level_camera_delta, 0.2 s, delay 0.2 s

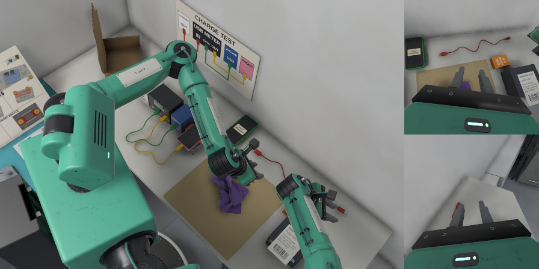R 446 1162 453, 76 64 -10, -14 0 -99, 36. L 208 1142 591, 60 76 26, 40 0 -92, 36. Base. Camera 1301, 2 84 54, 100 -2 0

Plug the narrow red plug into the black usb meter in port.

R551553550500533500500 L488492532497465504500 B500500500
